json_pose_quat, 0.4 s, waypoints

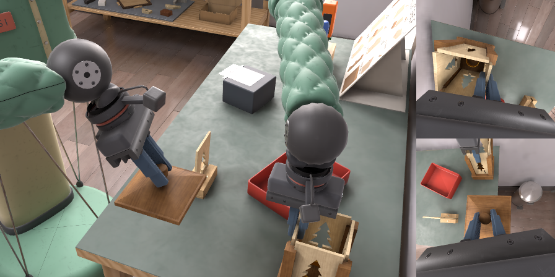R 744 -90 1024, 41 29 -87, 58 -81 0, 23. L 935 41 921, 0 1 -100, -94 -35 0, 4. Camera 1154 -430 1511, -53 58 -62, 74 67 0
{"right": {"position": [0.744, -0.090, 1.024], "rotation": [0.079, -0.920, -0.294, -0.246], "gripper": 0.023}, "left": {"position": [0.935, 0.041, 0.921], "rotation": [0.003, -0.823, 0.568, 0.002], "gripper": 0.004}}

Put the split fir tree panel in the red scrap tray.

{"right": {"rotation": [0.078, -0.920, -0.295, -0.246], "gripper": 0.000}, "left": {"position": [0.936, 0.041, 0.954], "rotation": [0.003, -0.823, 0.568, 0.001], "gripper": 0.000}}
